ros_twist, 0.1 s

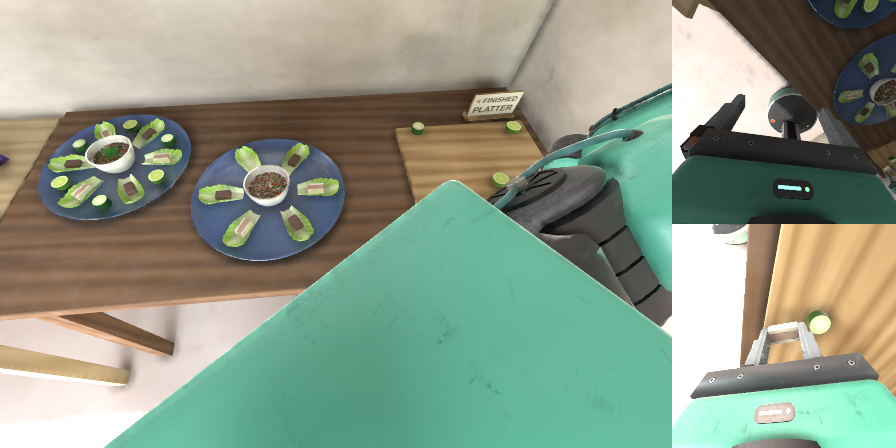R 123 -567 68, 0 0 -100, 98 -18 0, 41. L 609 203 351, 0 0 -100, 0 -100 0, 110. Head -40 58. Camera 106 -45 642, 40 -34 -85, -64 -77 0

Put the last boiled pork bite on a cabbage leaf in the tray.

right_twist: {linear: {x: 0.000, y: 0.000, z: 0.000}, angular: {x: 0.00, y: 0.00, z: 0.00}}
right_gripper: {position: 0.039}
left_twist: {linear: {x: 0.000, y: -0.001, z: 0.000}, angular: {x: 0.00, y: 0.00, z: 0.00}}
left_gripper: {position: 0.110}
head: {pan: 0.00, tilt: 0.00}
